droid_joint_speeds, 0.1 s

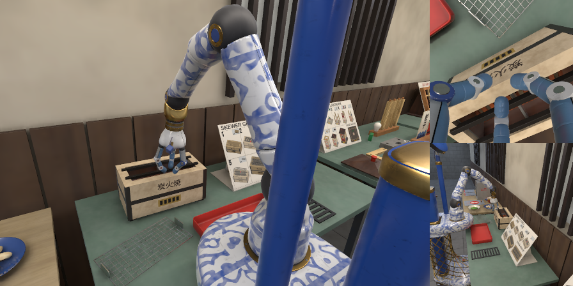R joints -35 22 -30 113 21 44 -36, 483 92 200, 8 8 -99, 87 49 11, 25, tips 0 -21 147, 18 10 146, -17 10 147. Torso joints 576. Base. Camera -245 400 625, 77 -51 -38, -54 -84 5

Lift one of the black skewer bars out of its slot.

[0.01, 0.54, -0.24, -0.86, 0.09, 0.64, 1.16, 0.83, 0.000, 0.000, 0.000, 0.000, 0.000, 0.000, 0.000, 0.000, 0.000, 0.000, 0.000, 0.000, 0.00]
